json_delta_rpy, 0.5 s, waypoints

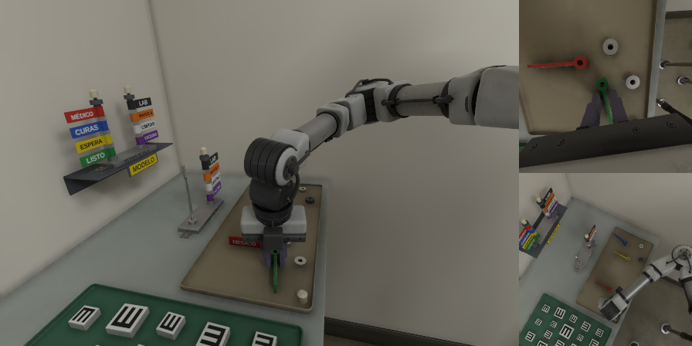R 556 206 30, 12 -12 -99, -68 -73 0, 18. Camera 256 467 381, 73 -57 -38, -63 -78 -5

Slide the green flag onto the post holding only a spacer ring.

{"arm": {"position": {"x": -0.2, "y": -0.1, "z": -0.1}, "rotation": {"roll": 0.5, "pitch": -0.2, "yaw": 0.0}, "grip": 0.03}}
